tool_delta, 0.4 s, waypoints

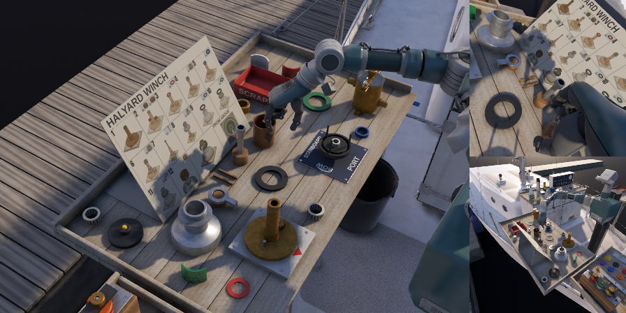R 134 969 1074, 0 100 -9, -100 -1 -8, 27, tips 15 18 124, 15 75 125, 6 44 74, -10 40 65, -22 39 59. Base. Camera 1094, 1 71 71, 100 -1 0

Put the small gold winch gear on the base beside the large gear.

R486499494500495497501t500500500i500500500m500500500r500500501l500500500
